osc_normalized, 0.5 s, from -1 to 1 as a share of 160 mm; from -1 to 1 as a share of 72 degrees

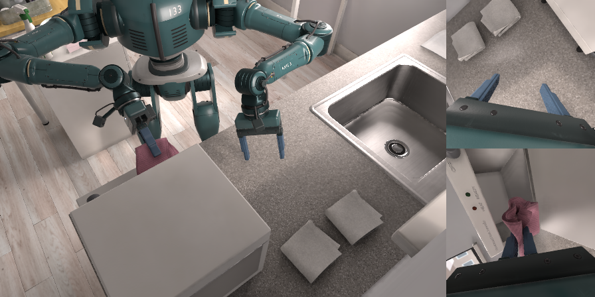R 547 -22 191, 76 38 -53, -48 -23 -85, 12. L 542 260 123, 39 15 -91, -27 -92 -27, 85. Base. Camera 1064 92 848, -61 7 -79, 13 99 -2

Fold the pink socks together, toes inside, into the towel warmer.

[0.424, -0.454, -0.052, 0.041, -0.078, 0.012, 0.85, 0.000, 0.000, 0.000, 0.000, 0.000, 0.000, -0.55, 0.000, 0.000, 0.000]
